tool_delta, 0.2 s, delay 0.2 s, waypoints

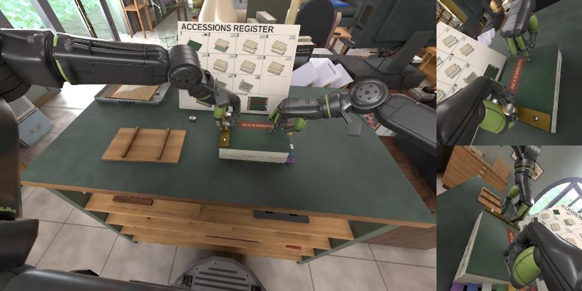R 170 368 379, -34 93 12, -88 -36 30, 0, tips 21 44 80, 16 53 126, 6 44 75, -10 40 66, -20 34 61. L 23 355 395, 0 100 0, -80 -1 -60, 16, tips 16 -33 124, 25 -62 126, 6 -65 125, -10 -41 58, -21 -40 53. Base. Head 7 49. Camera 436, 0 75 66, 100 0 0

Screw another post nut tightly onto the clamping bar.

R501495509502500500500t500500500i501496499m500499499r500500500l500500500 L497501499500500573485t500488496i498510497m500507497r500499499l501500500 B500500500
